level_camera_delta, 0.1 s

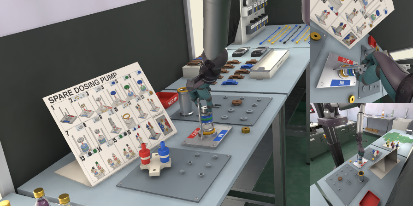R 111 457 1217, 24 95 20, -62 0 78, 13, tips 15 28 124, 15 67 125, 7 45 62, -10 43 56, -22 41 51. Base. Camera 1369, -4 32 95, 99 13 0

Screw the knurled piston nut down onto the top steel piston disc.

R501500501496462502504t500497500i500502500m500500500r500500500l501499501 B500500500
